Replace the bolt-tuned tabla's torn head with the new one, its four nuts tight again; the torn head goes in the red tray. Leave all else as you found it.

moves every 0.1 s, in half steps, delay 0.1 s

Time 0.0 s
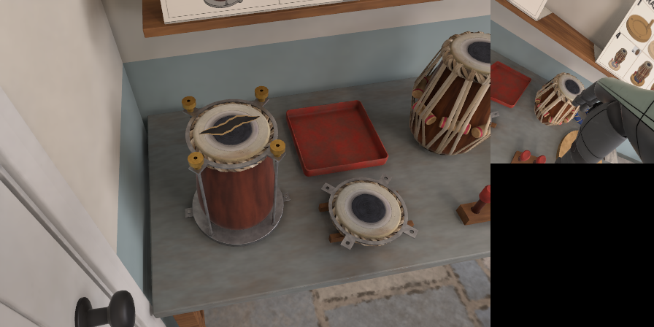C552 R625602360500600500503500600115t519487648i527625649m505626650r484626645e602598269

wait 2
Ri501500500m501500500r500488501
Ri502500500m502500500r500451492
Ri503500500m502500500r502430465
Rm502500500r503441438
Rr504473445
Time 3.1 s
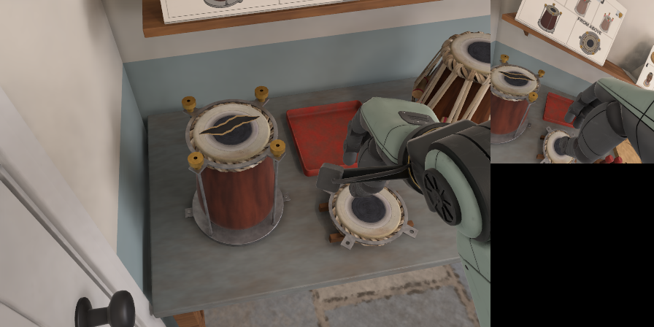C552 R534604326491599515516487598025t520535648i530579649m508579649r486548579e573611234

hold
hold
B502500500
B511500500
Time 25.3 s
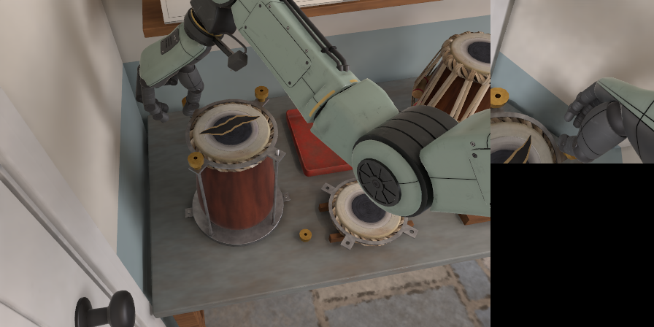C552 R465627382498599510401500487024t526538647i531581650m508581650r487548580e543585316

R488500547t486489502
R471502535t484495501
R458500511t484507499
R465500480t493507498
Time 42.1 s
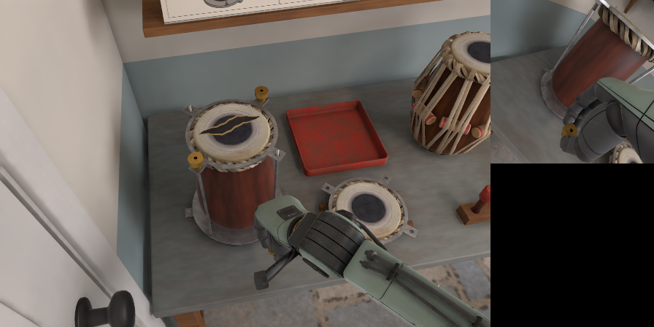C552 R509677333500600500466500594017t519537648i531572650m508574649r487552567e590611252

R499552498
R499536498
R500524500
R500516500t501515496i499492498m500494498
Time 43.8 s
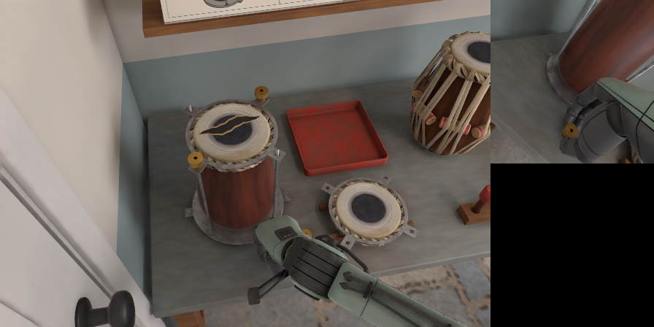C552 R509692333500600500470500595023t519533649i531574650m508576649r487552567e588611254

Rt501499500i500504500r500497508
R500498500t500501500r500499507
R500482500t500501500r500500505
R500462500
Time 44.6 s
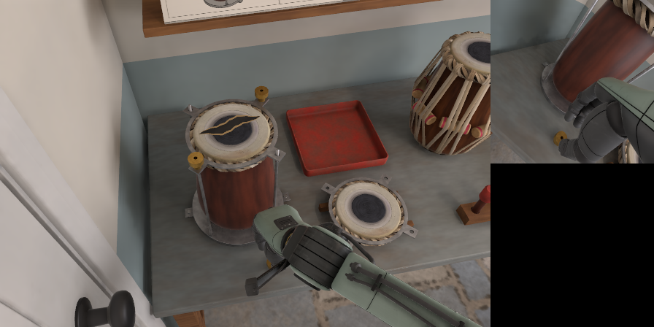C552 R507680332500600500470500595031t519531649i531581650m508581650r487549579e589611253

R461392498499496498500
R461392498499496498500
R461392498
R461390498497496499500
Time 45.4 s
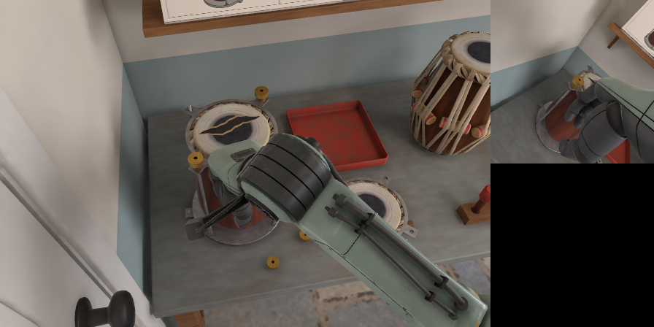C552 R491632332500600500465500594031t519531649i531581650m508581650r487549579e572611265

R445438563
R448472581499498498500
R462506570500498500500
R477530546501498502500
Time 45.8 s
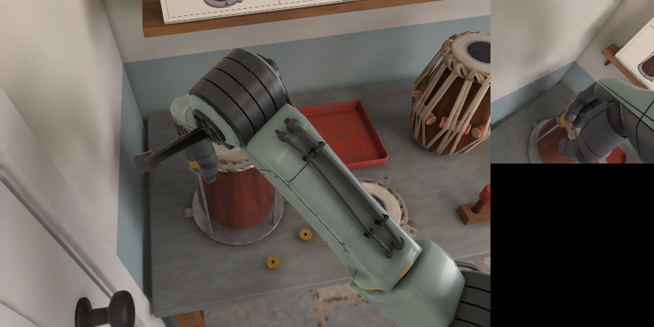C552 R479618345501600500462500592031t519531649i531581650m508581650r487549579e555606278

R491538521
R497534504
R499522498
hold
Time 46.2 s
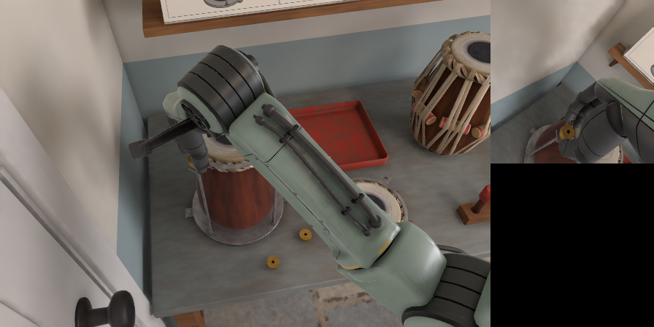C552 R476625351500600500461500592031t519531649i531581650m508581650r487549579e554605280

hold
hold
R477502503
R454504511
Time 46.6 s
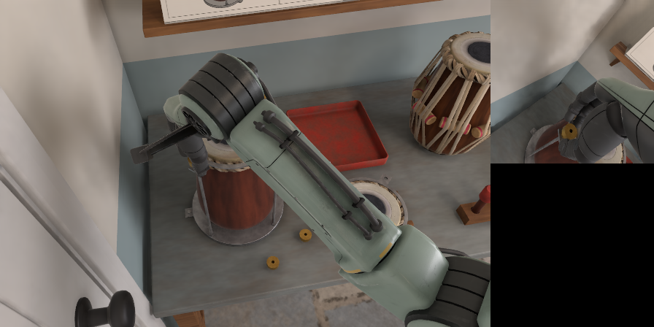C552 R475626351500600500461500592031t519531649i531581650m508581650r487549579e554606279

R458504528
R478502541
R504498516
R523496484
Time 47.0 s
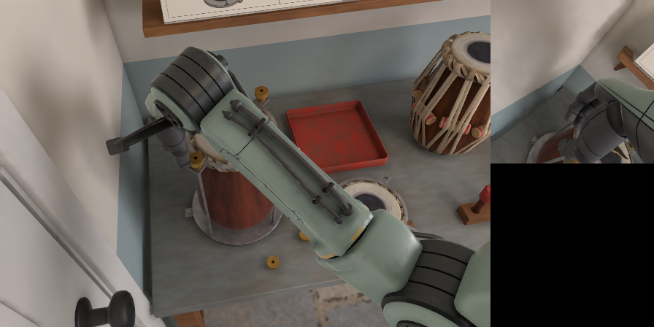C552 R468627355500600500461500592031t520531649i531581650m508581650r487549579e548603284

R537498476t498500500
R543500487t495497500
R541502510t491496501
R536502531t488498500
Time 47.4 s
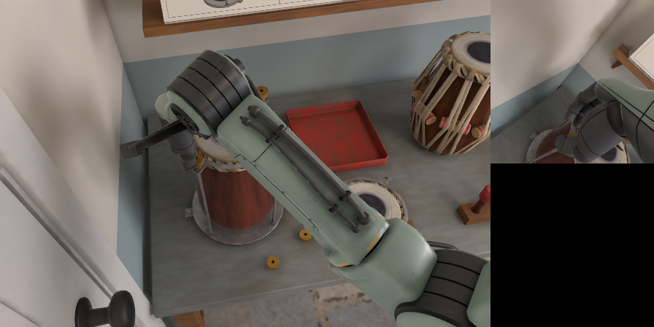C552 R472626353499600501461499592030t528532649i531581650m508581650r487549579e552605281

R517500541t489505499
R492500540t495509498
R472500524t500507499
R463498506t502504499
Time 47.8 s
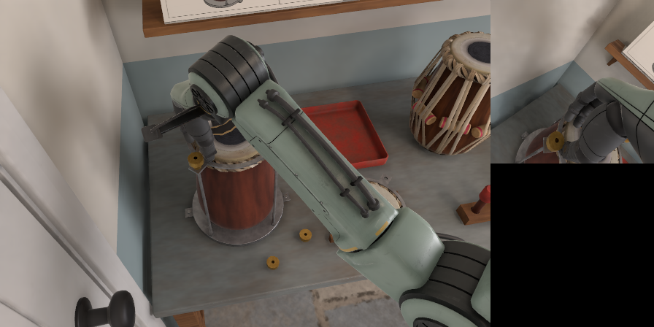C552 R476627361500600500461500592032t514530649i531581650m508581650r487549579e552604284

R466498486t504502500
R475500470500500500500t506499501
R493502461t507495502
R510504459t507490503
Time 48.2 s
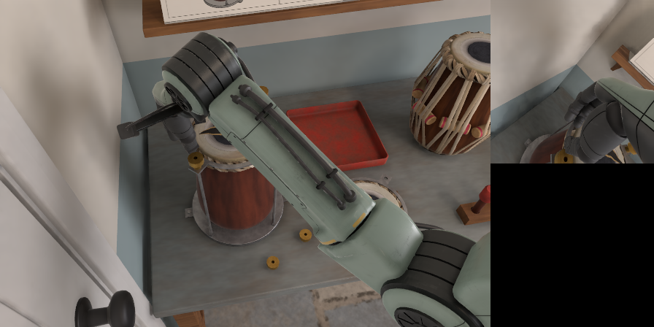C552 R469626360500600500461500592021t514541646i531581650m508581650r487549579e548602285

R528506467t505485503
R541506483t500481504
R544506506t494481503
R537504528t490488501
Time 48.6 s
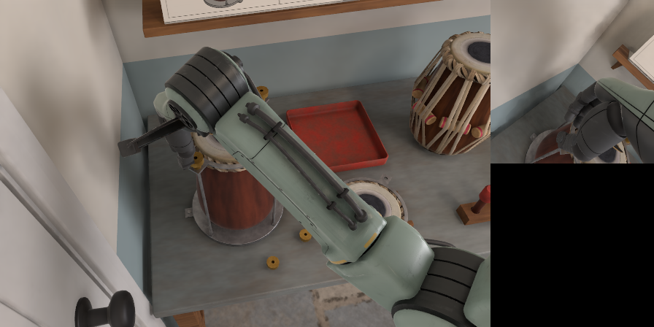C552 R472626353500600500461500592028t529534648i531581650m508581650r487549579e552605281

R517502541t490497500
R493500538t493504499
R473500521t497507499
R462500504t501509499
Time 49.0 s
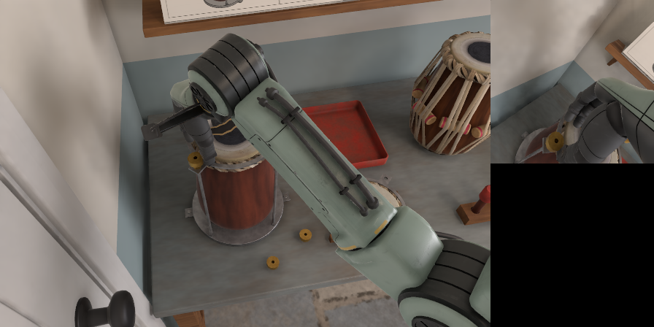C552 R476627361500600500461500592042t516520650i531581650m508581650r487549579e552604284

R463498485t506510500
R469498471t512508500
R483502459t515502501
R503504453t513494502
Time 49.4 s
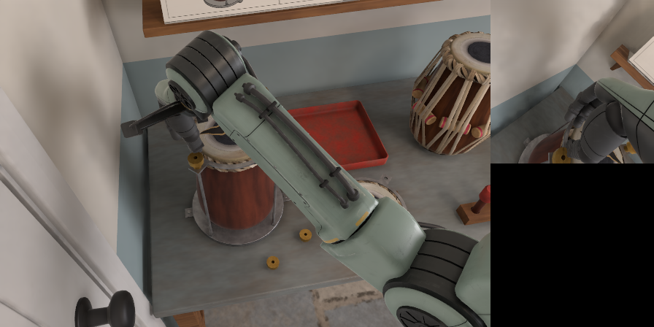C552 R470626360500600500460500592024t511539646i531581650m508581650r487549579e548602285

R527506466t508488503
R543504487t502487503
R544502511t498489502
R533502528t493494501
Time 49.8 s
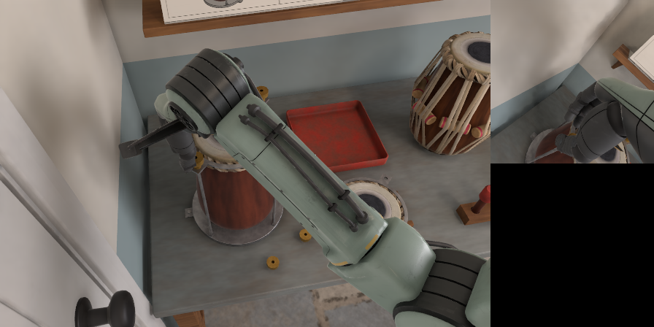C552 R472626353500600500460500592028t528535648i531581650m508581650r487549579e552605281

R514502540t492500500
R493500539t491507499
R474500527t495513499
R460500510t500515499
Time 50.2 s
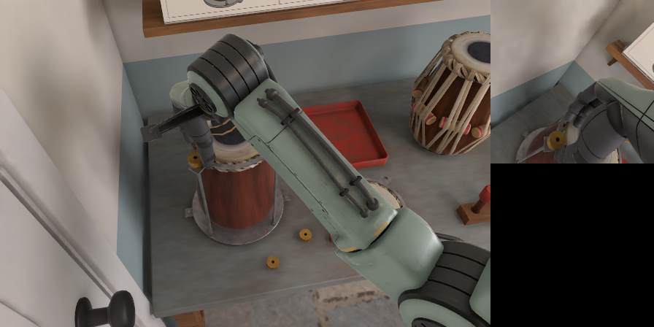C552 R477626359500600500461500592045t520517650i531581650m508581650r487549579e552604284

R460498487t506514499
R468500469t509509500
R489502458t509501500
R511504456t507495501
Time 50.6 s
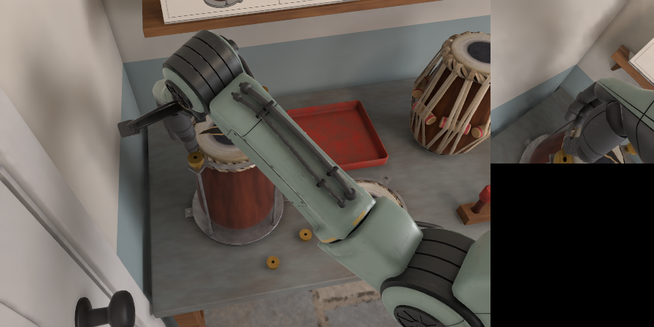C552 R469626360500600500460500592022t516540647i531581650m508581650r487549579e548602285

R537504472t504491502
R551504485t499487503
R538502487t493487503
R518500486t489491501
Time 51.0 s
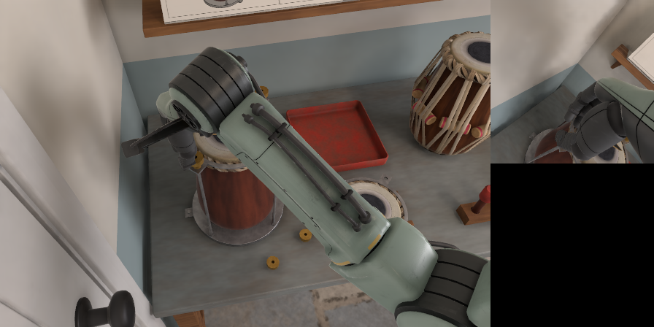C552 R472626353499600500461500592022t531540647i531581650m508581650r487549579e553605280

R503498492t492497500
R498500496t497501499
Rt499503499
hold
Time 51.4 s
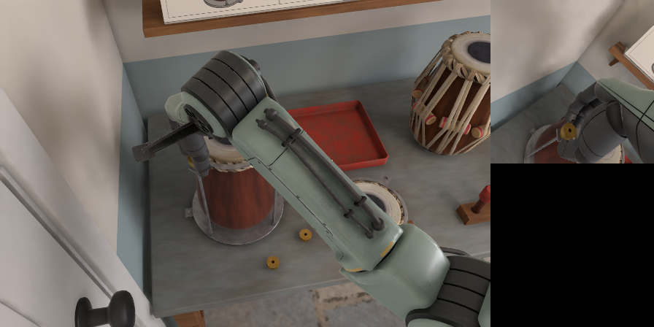C552 R476626351500600500461500592034t519528649i531581650m508581650r487549579e554606279

hold
hold
R474502502
R450504508
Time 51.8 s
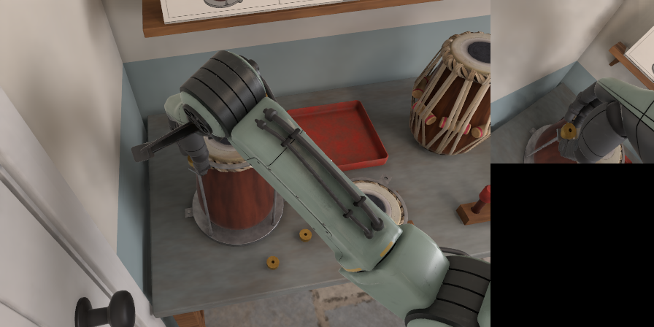C552 R476626351500600500461500592031t519531648i531581650m508581650r487549579e554606279

R456504528
R479502542
R505498518
R525498483
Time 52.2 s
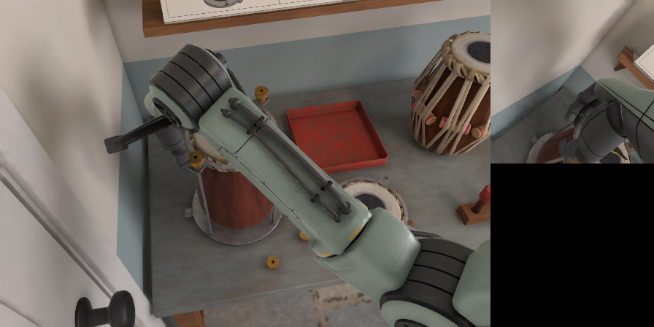C552 R467627356501600500461501592032t520531648i531581650m508581650r487549579e547602284

R536500474
R543500487t495497501
R541500510t492497501
R532502531t491500500
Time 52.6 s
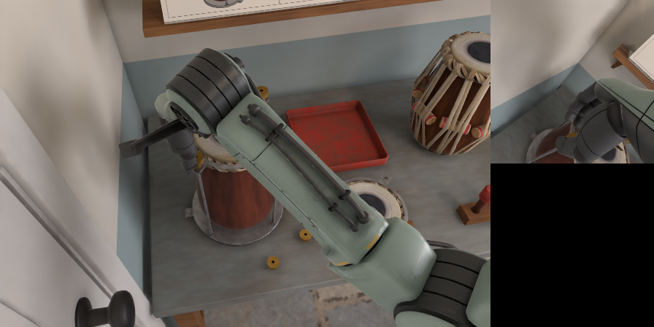C552 R473626353500600500461500592032t526530649i531581650m508581650r487549579e552605281

R513500543t492504499
R492500540t496508499
R472500524t500507499
R463498506t502505499
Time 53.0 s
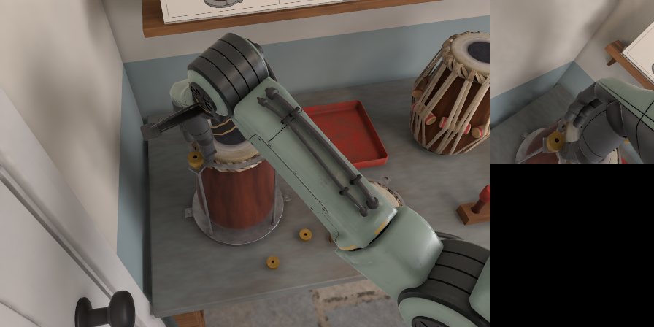C552 R476626360500600500461500592033t514529649i531581650m508581650r487549579e552604284

R464498487t506503500
R471500470t509500501
R490502460t509495502
R510504459t507491502
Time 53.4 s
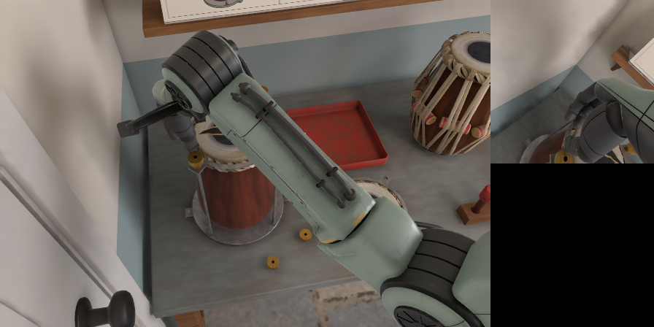C552 R469626360500600500461500592021t515541647i531581650m508581650r487549579e548602285

R530504471t503487502
R543504487t499486502
R541504510t495488502
R533502528t491494501
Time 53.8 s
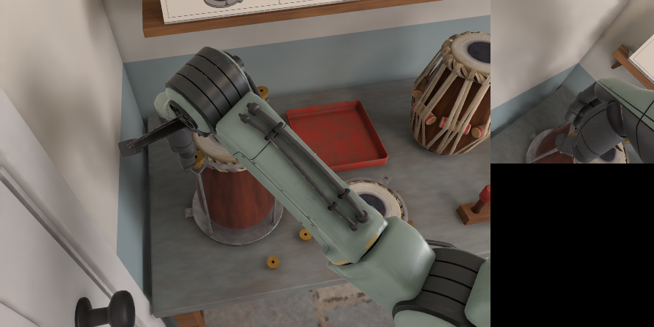C552 R473626353500600500461500592031t528531649i531581650m508581650r487549579e552605281

R513500538t491500500
R491500539t493506499
R473500526t498509499
R462498509t502511499
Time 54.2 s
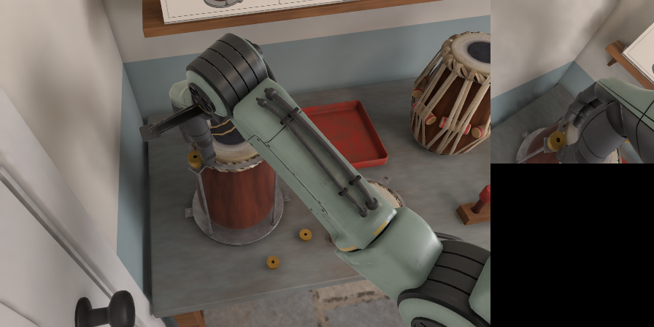C552 R476626360500600500461500592042t515520650i531581650m508581650r487549579e552604284

R462498488t507512499
R469500471t509507500
R488502459t512500501
R509504457t509494502
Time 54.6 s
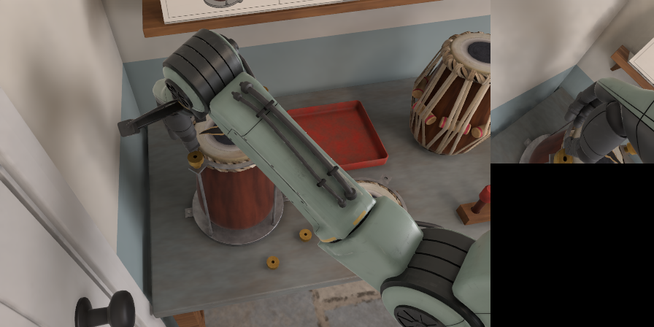C552 R469626360500600500460500592022t515540646i531581650m508581650r487549579e548602285

R530504471t505489502
R542502489t499488502
R541502510t495489502
R533502528t491493501
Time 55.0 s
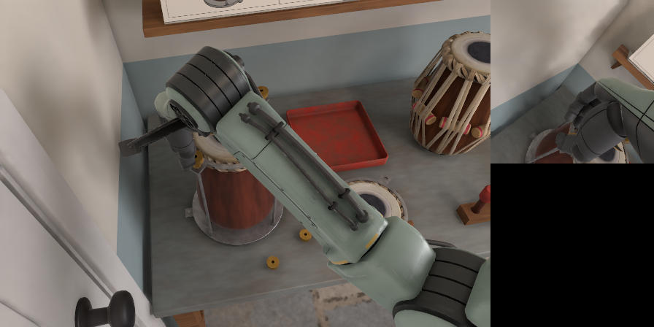C552 R472626353500600500461500592026t529536648i531581650m508581650r487549579e552605281

R517502541t489500500
R494500541t491507499
R474500527t495510499
R461500507t500509499
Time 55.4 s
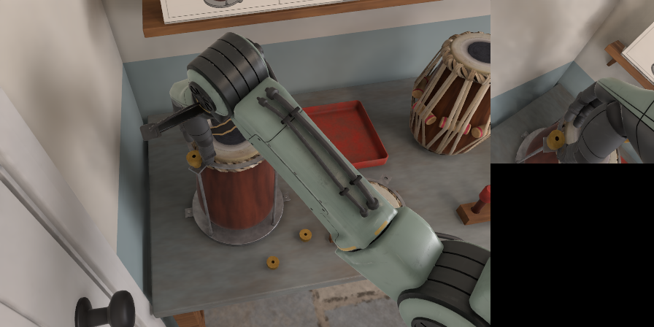C552 R476626360500600500461500592039t516523649i531581650m508581650r487549579e552604284

R463500485t503506499
R474500471t505503500
R494500463t506498501
R514502461t504494501
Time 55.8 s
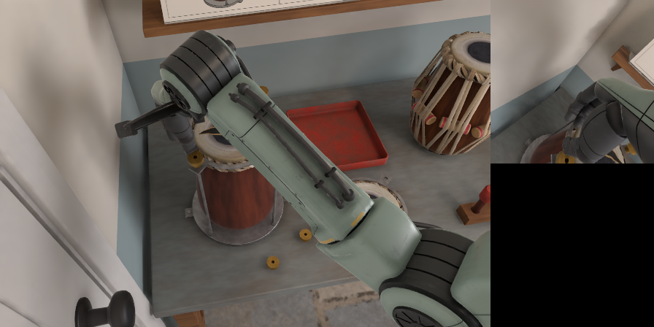C552 R469626359500600500461500592025t517537647i531581650m508581650r487549579e548602285

R536502474t501494501
R547500487t499495501
R533498490t497497501
R509498486t496500500
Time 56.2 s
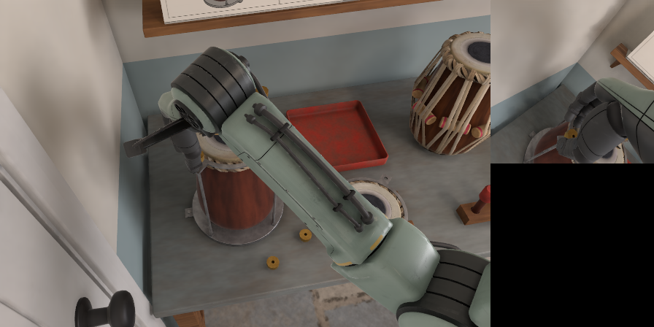C552 R473626353500600500461500592031t524531649i531581650m508581650r487549579e553605280

R497498490t498501500
hold
hold
Rt500501500
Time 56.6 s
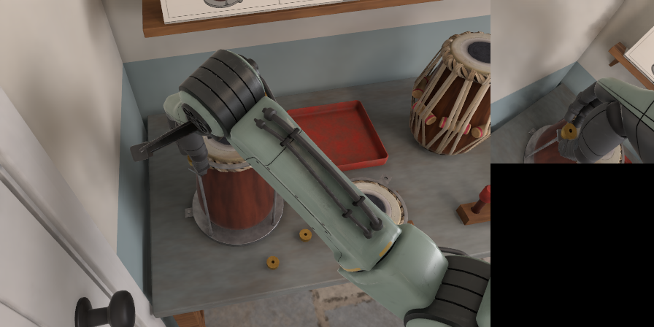C552 R475625351500600500461500592032t519530649i531581650m508581650r487549579e554606279

hold
hold
R478502498
R462506500
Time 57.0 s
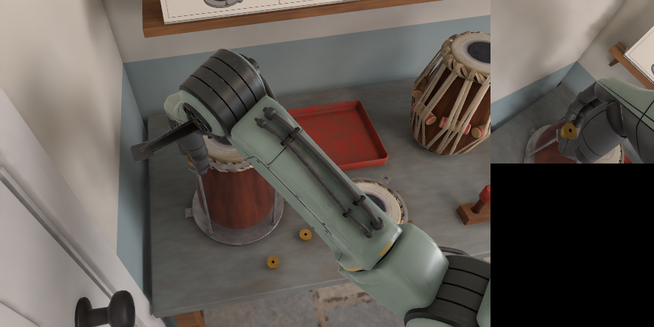C552 R476625351500600500461500592031t519531649i531581650m508581650r487549579e554606279

R463504515
R476500528
R503498514
R529500494
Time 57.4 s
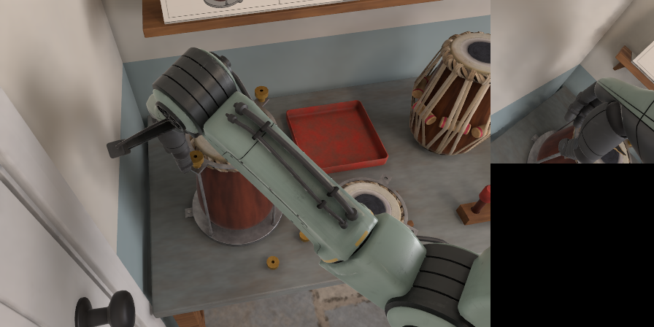C552 R468626354500600500461500592031t519531649i531581650m508581650r487549579e548603283

R540500495
R540500508t496500499
R531502525t495502499
R517502536t496504499
